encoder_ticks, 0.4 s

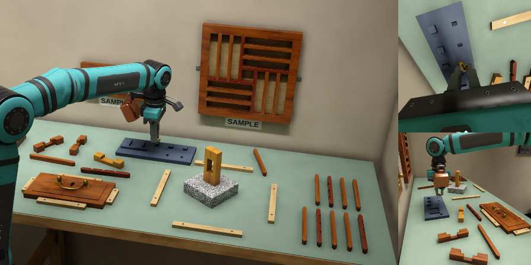R joints 46 8 92 0 79 -116, 537 -491 938, 1 -1 -100, -94 34 -1, 16. Camera -1019 -355 1777, 87 -16 -46, -16 -99 5
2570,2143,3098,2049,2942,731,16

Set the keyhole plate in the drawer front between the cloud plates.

2550,2041,3215,2050,2933,1118,0
